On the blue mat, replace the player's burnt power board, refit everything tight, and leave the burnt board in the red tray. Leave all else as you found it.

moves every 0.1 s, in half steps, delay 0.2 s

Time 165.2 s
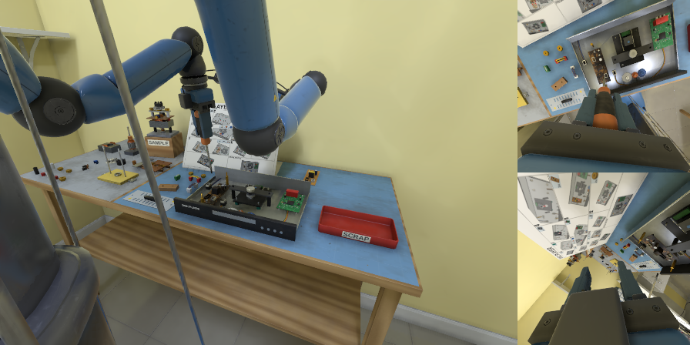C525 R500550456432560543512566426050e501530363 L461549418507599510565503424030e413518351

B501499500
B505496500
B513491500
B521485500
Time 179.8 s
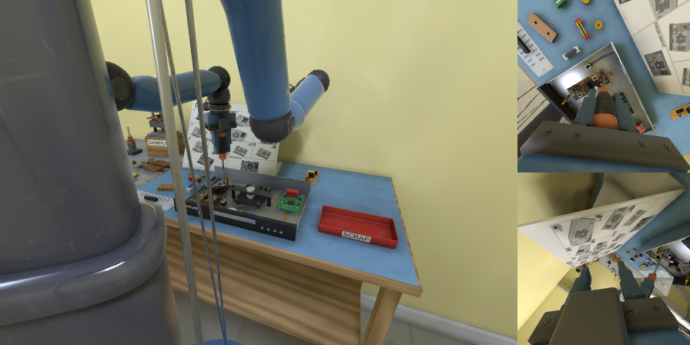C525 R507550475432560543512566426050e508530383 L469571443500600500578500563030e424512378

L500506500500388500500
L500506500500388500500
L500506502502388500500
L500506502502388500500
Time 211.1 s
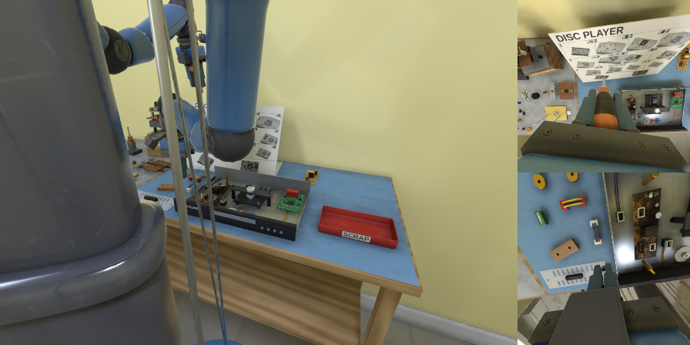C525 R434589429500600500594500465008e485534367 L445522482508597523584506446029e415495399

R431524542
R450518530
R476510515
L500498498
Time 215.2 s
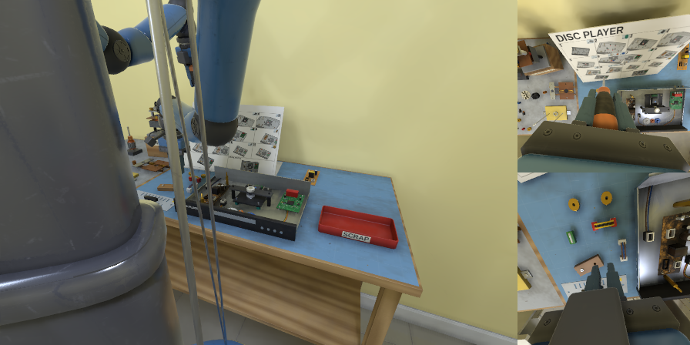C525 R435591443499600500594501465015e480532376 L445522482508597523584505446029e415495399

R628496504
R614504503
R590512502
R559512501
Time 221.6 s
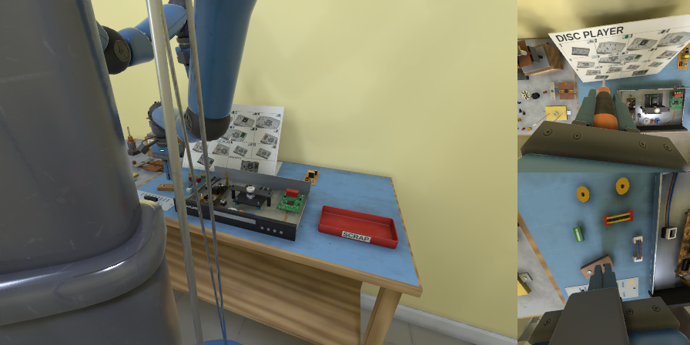C525 R422598443500600500594500465006e472529382 L444522482508597523584505446029e415495399

hold
R518480504500500500510
R541460507
R571452512
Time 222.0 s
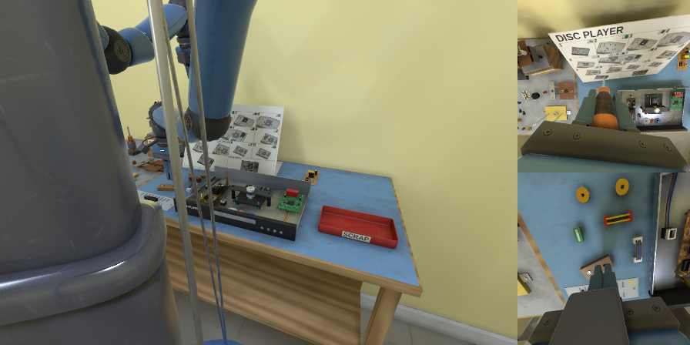C525 R423598444500600500594500465006e472529382 L444522482508597523584505446029e415495399

R597456513
R613466507
R619478500
R619494492
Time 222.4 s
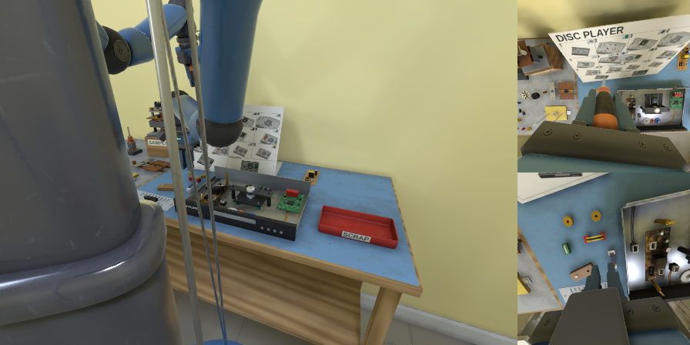C525 R440588447500600500594501465016e480532378 L444522482508597523584505446029e415495399

R612510486
R587524485
R558530486
R528522492
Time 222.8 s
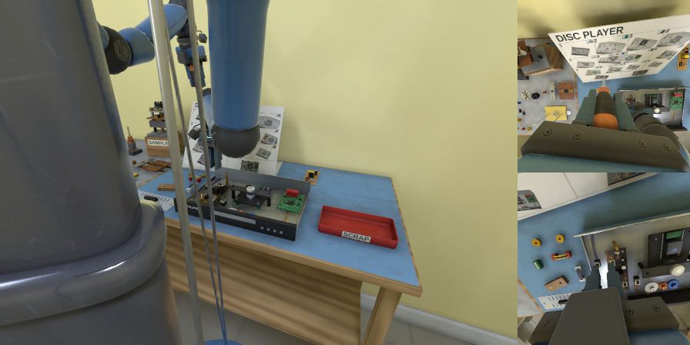C525 R466588444499600500594501465016e490535368 L445522482508597523584505446029e415495399

R509508498
hold
hold
hold
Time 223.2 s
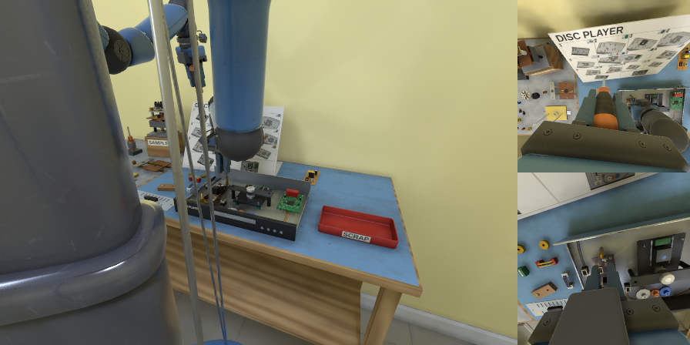C525 R470591444500600500594500465016e491535366 L445522482508597523584506446029e415495399

hold
hold
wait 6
R500514500
R500530500
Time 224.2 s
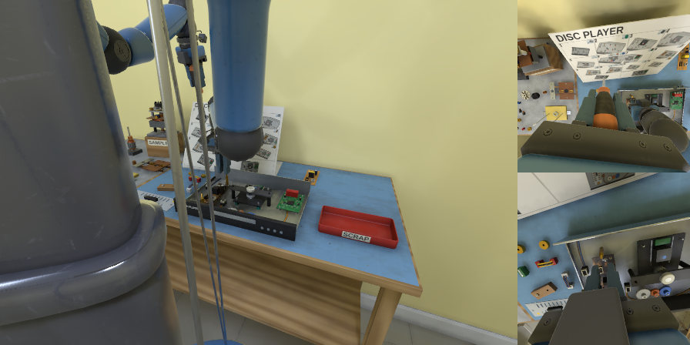C525 R470591443500600500594500465016e491535366 L444522482508597523584505446029e415495399

R500540500
R498542500
R498532500
R500518500
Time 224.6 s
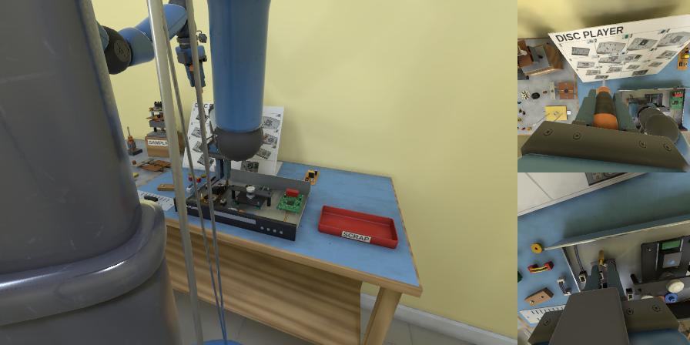C525 R470598443500600500594500465016e491535366 L444522482508597523584505446029e415495399

R498508500
R496504501
R496500501
R498498502
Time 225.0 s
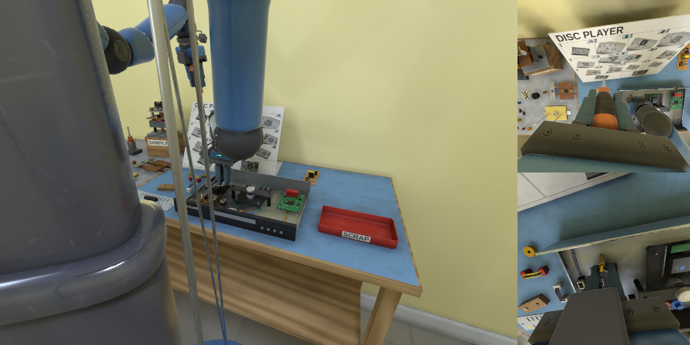C525 R469602444500600500594500465016e490535367 L445522482508597523584505446029e415495399

R498498502
R496500501
R496500501
hold
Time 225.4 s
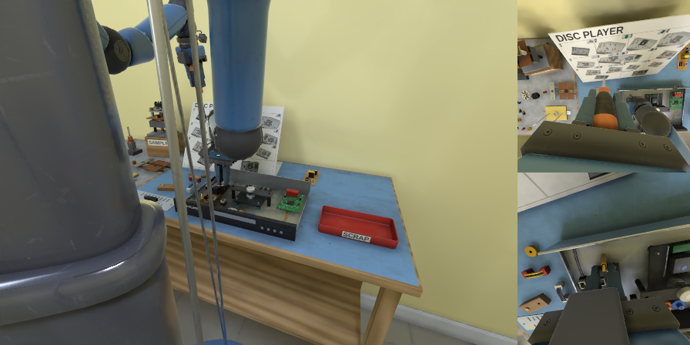C525 R469602444500600500594500465016e490535367 L445522482508597523584505446029e415495399

hold
hold
hold
hold
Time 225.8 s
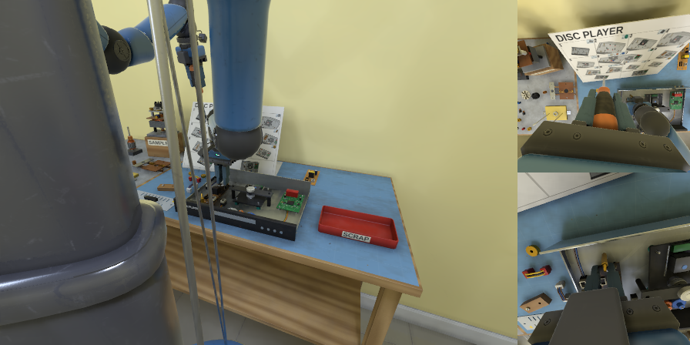C525 R468602444500600500594500465016e490535367 L445522482508597523584506446029e415495399

hold
R498502500
R496500499
hold
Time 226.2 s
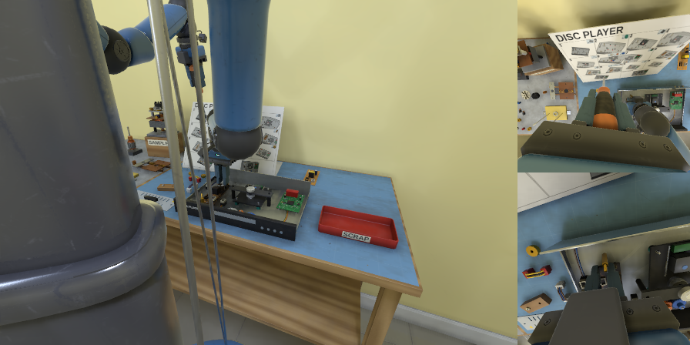C525 R468602444500600500594500465016e490535368 L445522482508597523584506446029e415495399

R496502501
R496502501
hold
R496504499
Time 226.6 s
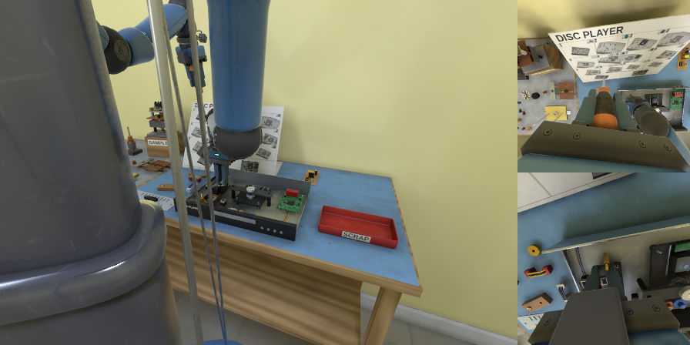C525 R468602444500600500594500465016e490535368 L445522482508597523584506446029e415495399

hold
hold
hold
hold
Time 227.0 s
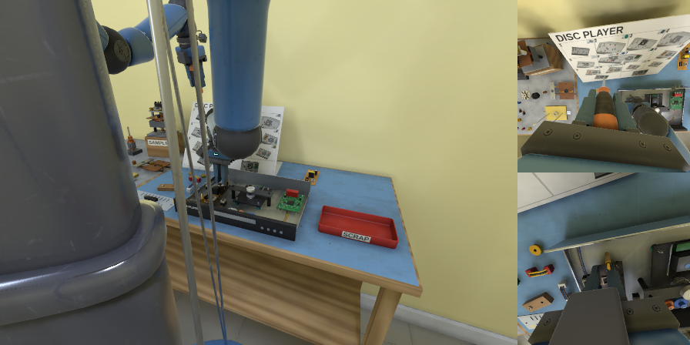C525 R467601444500600500594500465016e490534368 L445522482508597523584506446029e415495399

hold
hold
hold
R498504500
R496504499
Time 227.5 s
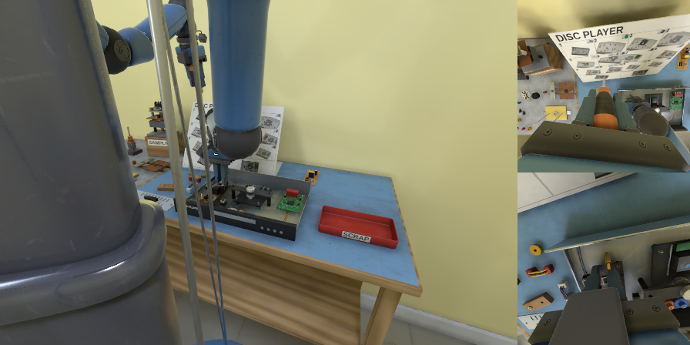C525 R467601444500600500594500465016e490535368 L445522482508597523584506446029e415495399

hold
R496504499
hold
hold
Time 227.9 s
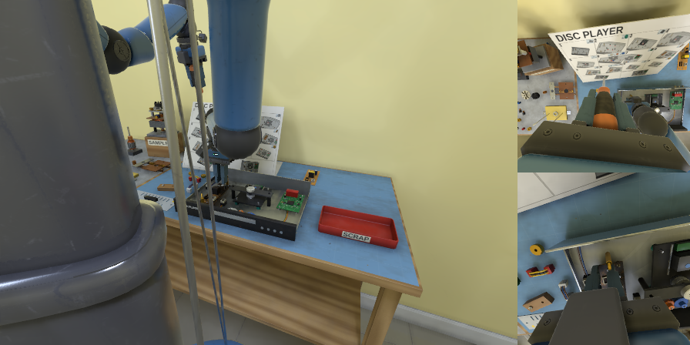C525 R467601444501600500594500465016e490534368 L445522482508597523584506446029e415495399

hold
hold
hold
hold
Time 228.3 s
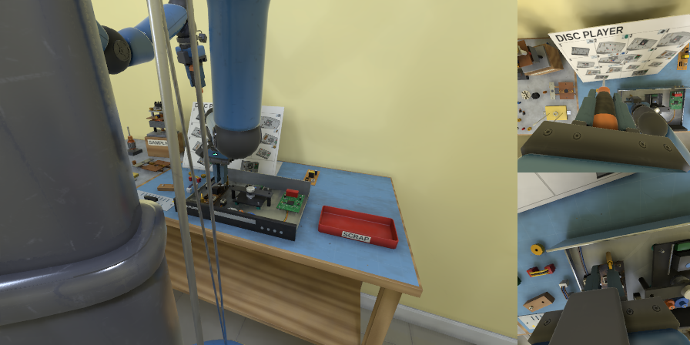C525 R466601445501600500594500465016e490534368 L445522482508597523584506446029e415495399

hold
hold
hold
hold
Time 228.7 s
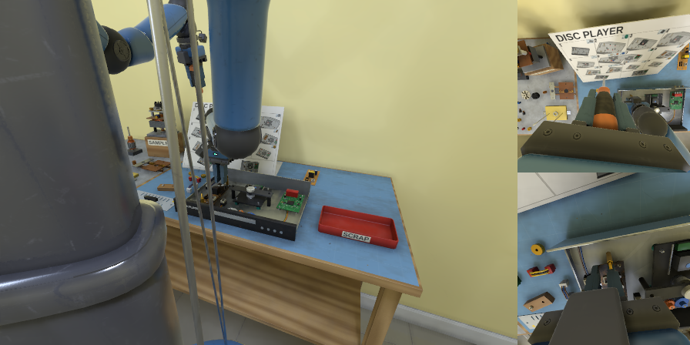C525 R466601445501600500594500465016e490534368 L445522482508597523584506446029e415495399

R498506500
hold
R496506499
hold
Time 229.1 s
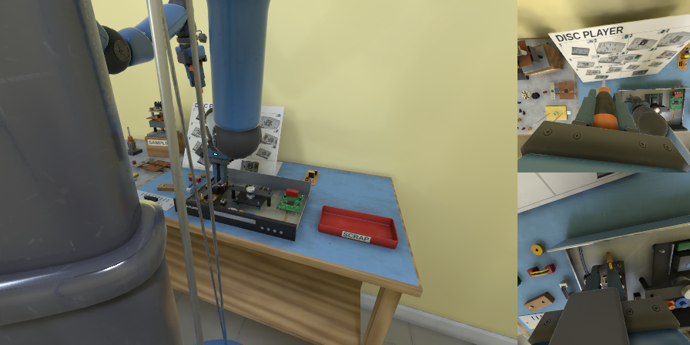C525 R466601445501600500594500465016e489534369 L445522482508597523584506446029e415495399

hold
R498502500
hold
hold
